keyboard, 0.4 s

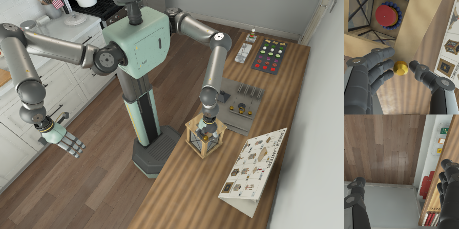R -505 765 431, 0 100 0, 94 -1 -33, 126, tips 0 -75 145, 23 74 147, 0 74 147, -23 74 147. L 129 965 577, 0 100 0, 80 0 -59, 26, tips 0 22 145, 23 -21 146, 0 -21 146, -23 -21 146. Base. Camera 1188, -5 80 60, 100 6 0

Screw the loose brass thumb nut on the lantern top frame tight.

L> a6 w2 q48 x1
